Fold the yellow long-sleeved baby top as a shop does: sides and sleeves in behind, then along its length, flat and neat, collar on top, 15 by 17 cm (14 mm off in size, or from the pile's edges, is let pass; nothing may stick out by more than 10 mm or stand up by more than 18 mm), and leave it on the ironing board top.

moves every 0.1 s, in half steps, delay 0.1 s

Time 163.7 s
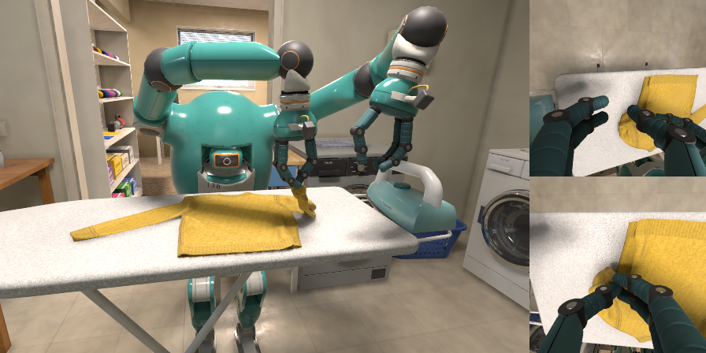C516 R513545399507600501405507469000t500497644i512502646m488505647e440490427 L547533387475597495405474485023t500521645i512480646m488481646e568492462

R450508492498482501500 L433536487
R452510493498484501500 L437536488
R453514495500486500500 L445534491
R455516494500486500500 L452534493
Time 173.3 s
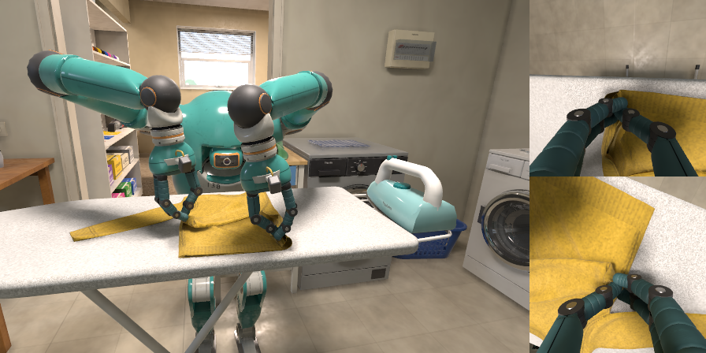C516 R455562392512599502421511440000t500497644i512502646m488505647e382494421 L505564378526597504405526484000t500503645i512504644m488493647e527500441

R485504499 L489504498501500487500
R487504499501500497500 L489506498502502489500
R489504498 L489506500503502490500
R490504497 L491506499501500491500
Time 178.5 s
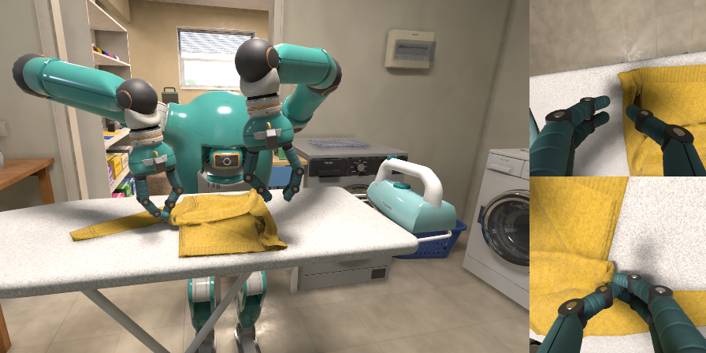C516 R445563396514599502418513445000t500497644i512502646m488505647e370495426 L505547384519598503402519497020t500519645i512482647m488482646e533491446

L563490557496490527500
L558492555499492524500
L553496555498494522500
L552496553499494520500
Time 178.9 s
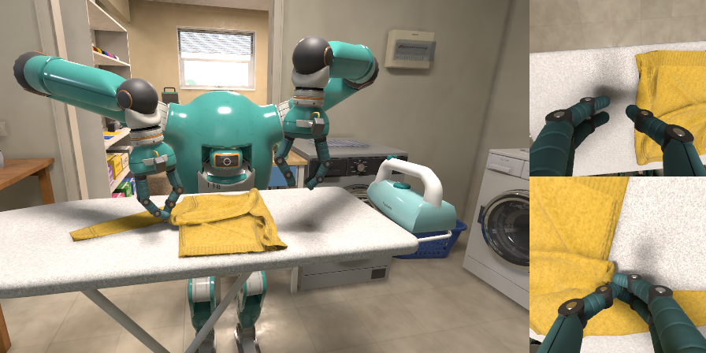C516 R445563396514599502418513445000t500497644i512502646m488505647e370494426 L518545397495600499401495489020t500519645i512482647m488482646e559486459

L550498552500494517500
L544498547499494515500
L539498541499496513500
L530500533500498511500
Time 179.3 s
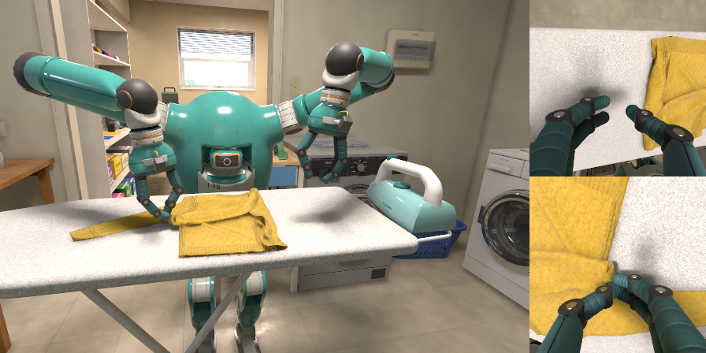C516 R445563396514599502418513445000t500497644i512502646m488505647e370494426 L528544408483598497403483485020t500519645i512482647m488482646e576488472

L516502520
hold
hold
hold
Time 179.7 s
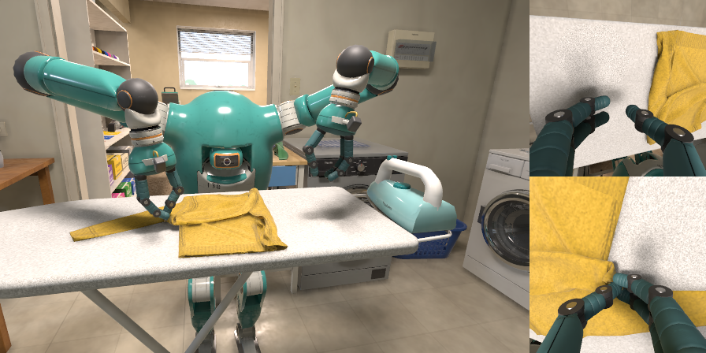C516 R445563396514599502418513445000t500497644i512502646m488505647e370494426 L531544411479598496403479484020t500519645i512482647m488482646e581490478

L476506483e481492479
L449512468501500502500
L430518456499500503500
L424522454500500504500
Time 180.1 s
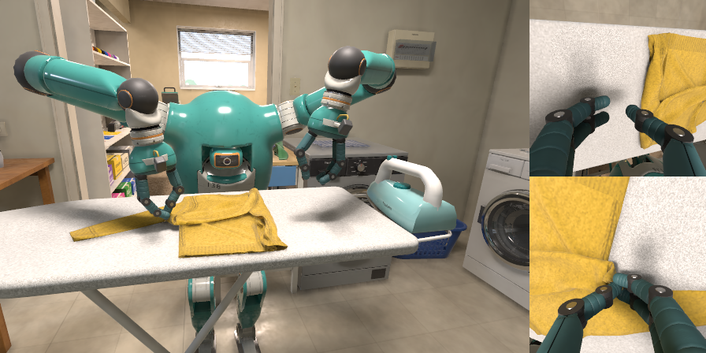C516 R445563396514599502418513445000t500497644i512502646m488505647e370494426 L524546407479598497404478484020t500519645i512482647m488482646e577489473

L425526456
L429528461499500503500
L440528465e454506460
L451528472
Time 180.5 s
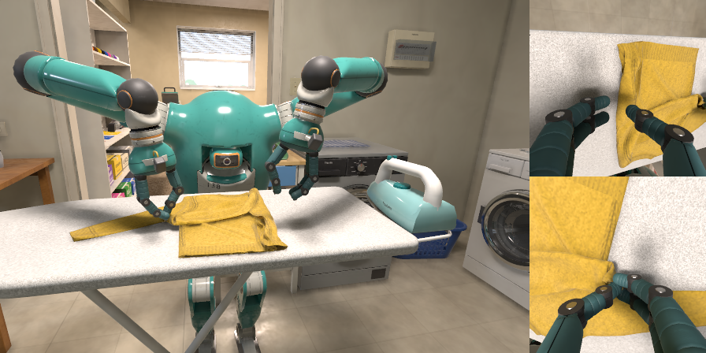C516 R445563396514599502418513445000t500497644i512502646m488505647e370494426 L508552397477597497404477485020t500519645i512482647m488482646e567491461

L462528480
L473528485
L481522490
L487520494
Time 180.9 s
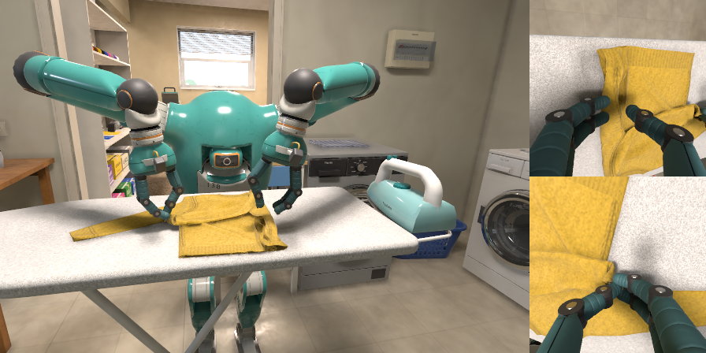C516 R445563396514599502418513445000t500497644i512502646m488505647e370494426 L501558393477597496404477485020t500519645i512482647m488482646e560493455

L490516497
L491514499
L491512499
L491512499
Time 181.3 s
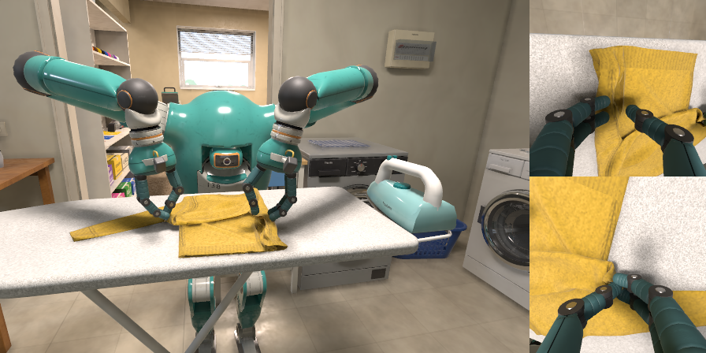C516 R445563396514599502418513445000t500497644i512502646m488505647e370494426 L499560393477597496404476485020t500519645i512482647m488482646e558495453

L490512497
L489512498
L487510499
L486510497
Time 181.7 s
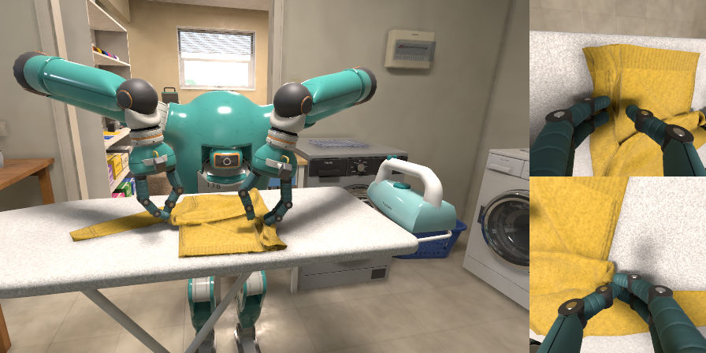C516 R445563396514599502418513445000t500497644i512502646m488505647e370494426 L496563392477597496404476485020t500519645i512482647m488482646e557496452

L484510498
L484508498
L489506498
L496500500
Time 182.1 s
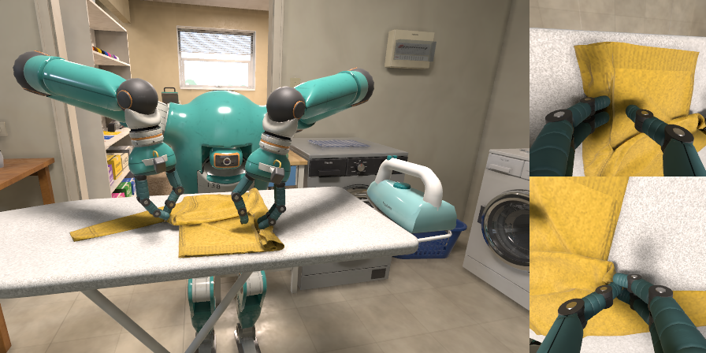C516 R445563396514599502418513445000t500497644i512502646m488505647e370494426 L493565392477597496404476485020t500519645i512482647m488482646e555497451

L500492500
L503484501
L504478500
L504472500
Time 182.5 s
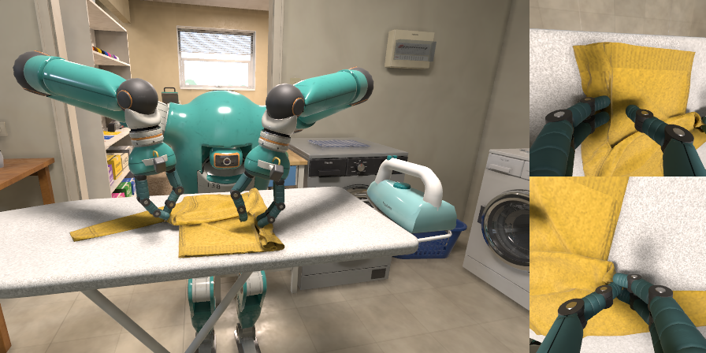C516 R445563396514599502418513445000t500497644i512502646m488505647e370494426 L493564392477597496404476485020t500519645i512482647m488482646e555497451

L511466500
L519464504
L530466506
L542470508e526484524
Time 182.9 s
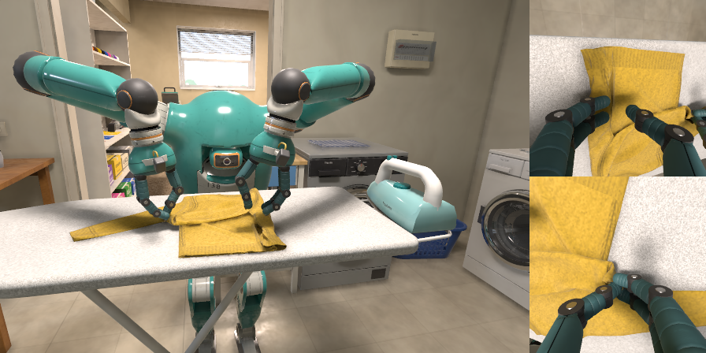C516 R445563396514599502418513445000t500497644i512502646m488505647e370494426 L496556392477597496404476485020t500519645i512482647m488482646e556494452

L559472509e534486528
L576474514e546490536
L589478515e552496540
L594484515e553502544
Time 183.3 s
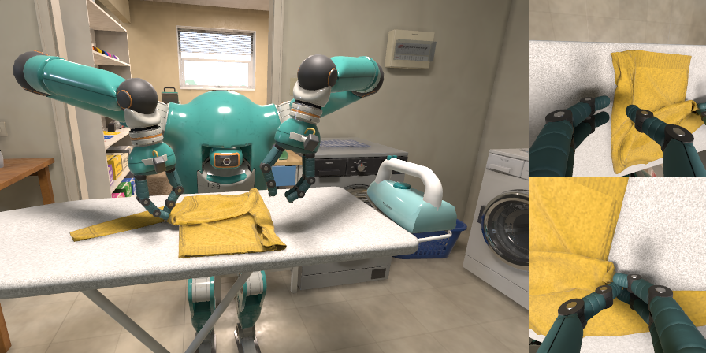C516 R445563396514599502418513445000t500497644i512502646m488505647e370494426 L510550395477597496404476485020t500519645i512482647m488482646e563491459

L589490515e547506538
L576492514e537502535
L546496508500500500500
hold
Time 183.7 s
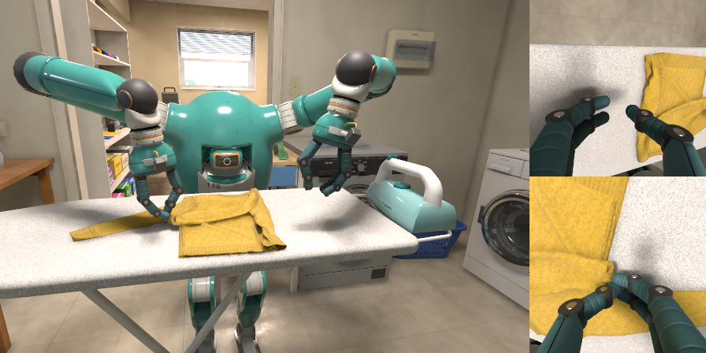C516 R445563396514599502418513445000t500497644i512502646m488505647e370494426 L528548398476597496404476485020t500519645i512482647m488482646e573492467

hold
hold
L483500494504486499500t500502500i500498500m500498500
L467500487507474495500t500510500i500490500m500490500
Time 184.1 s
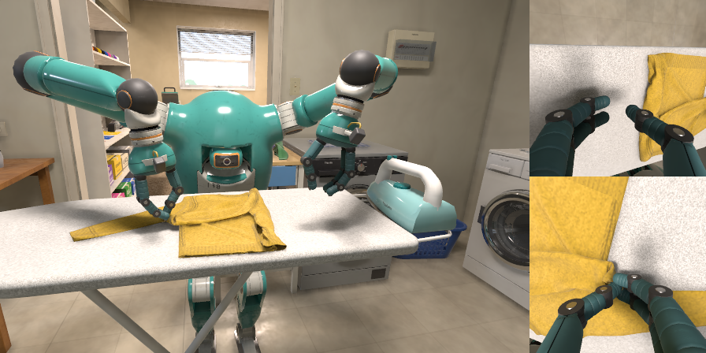C516 R445563396514599502418513445000t500497644i512502646m488505647e370494426 L528548398477597496404476483020t500519645i512482647m488482646e574492468

L455502483509468495500t500512500i500488500m500488500
L450504483509468495500
L446506482509468495500
L445506480507468495500
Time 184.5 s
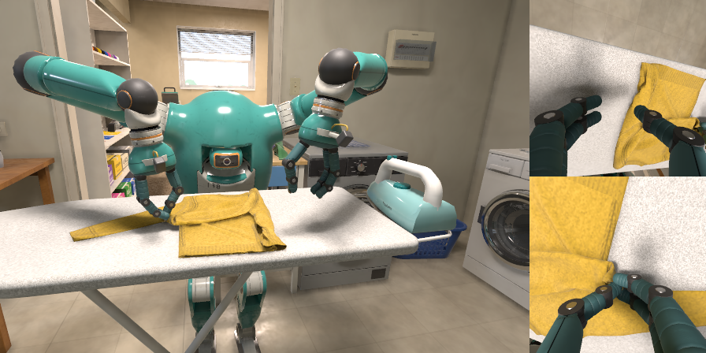C516 R445563396514599502418513445000t500497644i512502646m488505647e370494426 L518548394481598497410482460043t500530645i512471647m488471647e567490462

L443508481507468495500
L442510482506468493500
L442514484506468493500e442492473
L445516485504468494500e444492477
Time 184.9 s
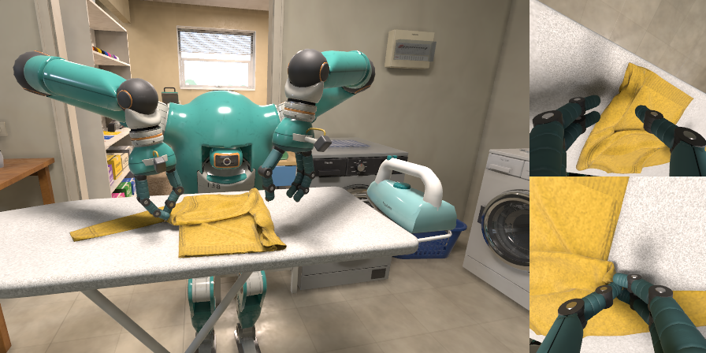C516 R445563396514599502418513445000t500497644i512502646m488505647e370494426 L506550390486599498422488439045t500531645i512470647m488470646e556489455

L449516485504468494500
L450518487504468494500
L451524489504468494500
L451528491504466494500
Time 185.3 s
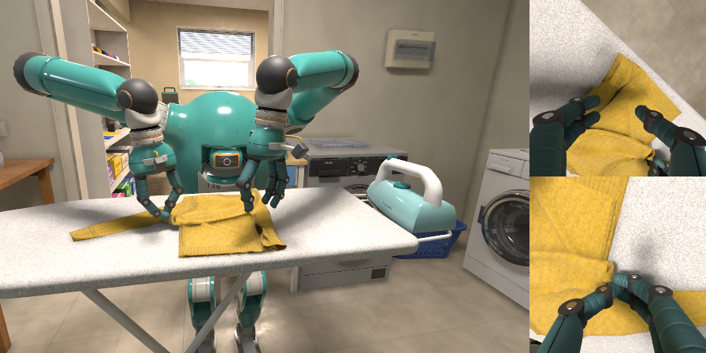C516 R445563396514599502418513445000t500497644i512502646m488505647e370494426 L495554387491600499438493422045t500531645i512470647m488470646e544488450

L455532494502466495500
L464534495502468495500
L479532495502468495500
L489528498502468495500
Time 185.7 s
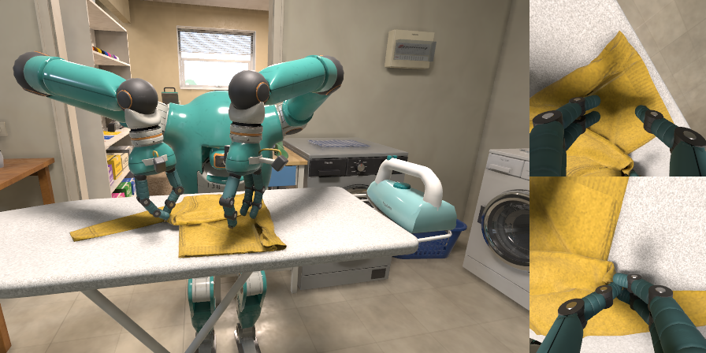C516 R445563396514599502418513445000t500497644i512502646m488505647e370494426 L487560386495600499456497410045t500531645i512470647m488470646e534491446

L496524500502468493500
L498522501502470493500
L500518500501480497500
L502514499
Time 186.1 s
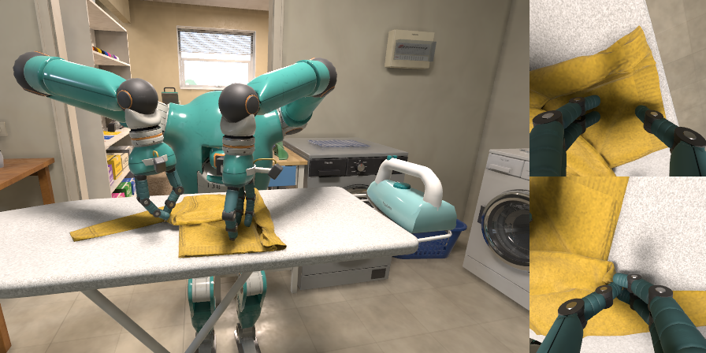C516 R445563396514599502418513445000t500497644i512502646m488505647e370494426 L486566386500600500480500402045t500531645i512470647m488470646e529492445

L507508502500498500500
L513502501
L518498502500498500500
L520500503500496500500
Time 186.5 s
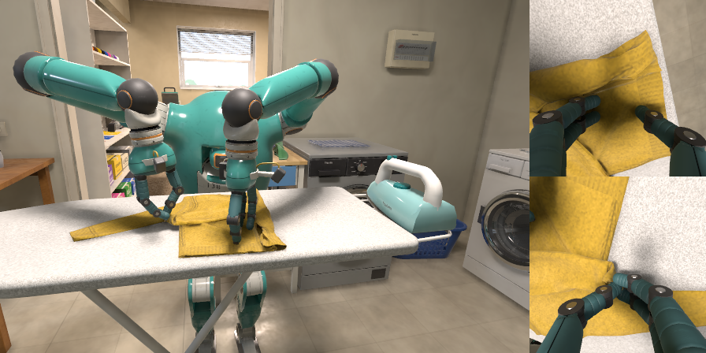C516 R445563396514599502418513445000t500497644i512502646m488505647e370494426 L488568386500600500483500402045t500531645i512470647m488470646e531493445

R504500499 L523500504500496500500
R507500497 L523500504500494500500
R510500498 L525500503500494500500
R512500498 L527500504500494500500
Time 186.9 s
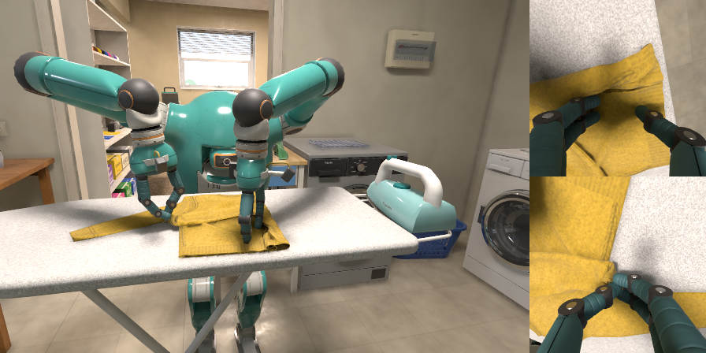C516 R446563395514599502418513445000t500497644i512502646m488505647e371494426 L493568387500600500487500401045t500531645i512470647m488470646e534492446

R514500497500498500500 L529500504500494500500e518490508
R514500497 L529500504500494500500e516488509
R516500496500498500500 L529500504500494500500
R515502494 L532500505500494500500
